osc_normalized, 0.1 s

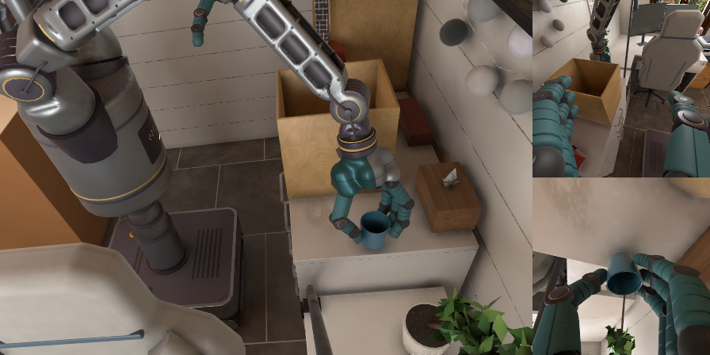R 818 -426 68, 14 -21 -97, 94 34 6, 64, tips 0 -43 232, 37 38 234, 0 49 235, -37 38 234. L 517 55 415, 24 -88 -41, -97 -24 -4, 202, tips 0 120 232, 37 -117 234, 0 -117 234, -37 -117 234. Camera 650 -1033 889, -9 70 -70, 99 -1 -13

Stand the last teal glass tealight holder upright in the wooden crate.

[-0.005, -0.011, 0.078, 0.000, 0.000, 0.000, 0.51, 0.000, 0.000, 0.000, 0.000, 0.000, 0.000, 0.000, 0.000, 0.000, 0.000, 0.000, 0.000, 0.000, 0.000, 0.000, 0.000, 0.000, 0.000, -1.00, 0.000, 0.000, 0.000, 0.000, 0.000, 0.000, 0.000, 0.000, 0.000, 0.000, 0.000, 0.000]
